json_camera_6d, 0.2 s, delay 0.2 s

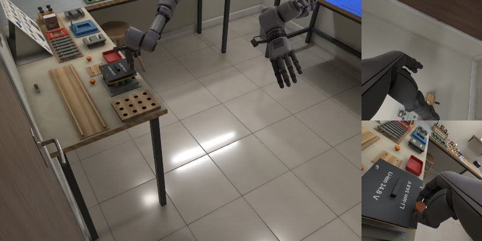R -236 -267 1568, 2 73 69, -29 -65 70, 20, tips 15 29 124, 22 64 125, 5 64 126, -12 42 56, -28 40 51. L 348 -135 1092, 41 90 17, 33 -32 89, 96, tips 15 12 123, 26 -105 124, 5 -106 125, -16 -106 122, -40 -102 103. Base. Camera 1778, -2 -73 -69
{"right": {"position": [-0.236, -0.267, 1.568], "rotation": [-0.956, 0.212, -0.203, -0.293, -0.653, 0.699], "gripper": 0.020, "thumb": [0.015, 0.029, 0.124], "index": [0.022, 0.064, 0.125], "middle": [0.005, 0.064, 0.126], "ring": [-0.012, 0.042, 0.056], "little": [-0.028, 0.040, 0.051]}, "left": {"position": [0.348, -0.135, 1.092], "rotation": [-0.853, 0.305, 0.424, 0.328, -0.318, 0.889], "gripper": 0.096, "thumb": [0.015, 0.012, 0.123], "index": [0.026, -0.105, 0.124], "middle": [0.005, -0.106, 0.125], "ring": [-0.016, -0.106, 0.122], "little": [-0.040, -0.102, 0.103]}, "base": [0.000, 0.000, 0.000]}

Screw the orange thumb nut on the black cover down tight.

{"right": {"position": [-0.236, -0.267, 1.568], "rotation": [-0.690, 0.505, -0.519, -0.724, -0.463, 0.512], "gripper": 0.024, "thumb": [0.014, 0.028, 0.124], "index": [0.022, 0.065, 0.125], "middle": [0.005, 0.066, 0.126], "ring": [-0.012, 0.042, 0.056], "little": [-0.027, 0.040, 0.051]}, "left": {"position": [0.348, -0.135, 1.093], "rotation": [-0.853, 0.305, 0.424, 0.328, -0.318, 0.889], "gripper": 0.096, "thumb": [0.015, 0.012, 0.123], "index": [0.026, -0.105, 0.124], "middle": [0.005, -0.106, 0.125], "ring": [-0.016, -0.106, 0.122], "little": [-0.040, -0.102, 0.103]}, "base": [0.000, 0.000, 0.000]}
